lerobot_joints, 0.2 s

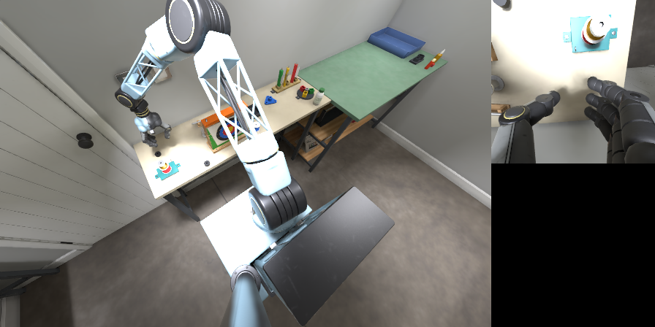R joints 8 47 36 95 -33 49 -40, 741 214 140, 0 2 -100, 15 99 2, 47, tips 0 -36 176, 30 34 178, 0 34 178, -30 34 178. Torso joints 680. Base. Camera -6 165 864, 40 -29 -87, -59 -81 0
{"j1.pos": 7.8, "j2.pos": 46.9, "j3.pos": 36.3, "j4.pos": 94.7, "j5.pos": -33.0, "j6.pos": 49.3, "j7.pos": -39.5, "grip.pos": 31, "thumb_x.pos": 0.0, "thumb_y.pos": -36.3, "thumb_z.pos": 175.8, "index_x.pos": 30.3, "index_y.pos": 34.2, "index_z.pos": 177.7, "middle_x.pos": 0.0, "middle_y.pos": 34.2, "middle_z.pos": 178.3, "ring_x.pos": -30.3, "ring_y.pos": 34.3, "ring_z.pos": 178.3, "t1.pos": 679.7, "forward.pos": 0.0, "left.pos": 0.0, "turn_left.pos": 0.0}

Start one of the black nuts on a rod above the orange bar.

{"j1.pos": 4.5, "j2.pos": 51.9, "j3.pos": 36.7, "j4.pos": 91.0, "j5.pos": -36.3, "j6.pos": 49.0, "j7.pos": -45.4, "grip.pos": 31, "thumb_x.pos": 0.0, "thumb_y.pos": -36.7, "thumb_z.pos": 175.9, "index_x.pos": 30.3, "index_y.pos": 34.5, "index_z.pos": 177.8, "middle_x.pos": 0.0, "middle_y.pos": 33.7, "middle_z.pos": 177.6, "ring_x.pos": -30.3, "ring_y.pos": 33.9, "ring_z.pos": 177.5, "t1.pos": 679.7, "forward.pos": 0.0, "left.pos": 0.0, "turn_left.pos": 0.0}
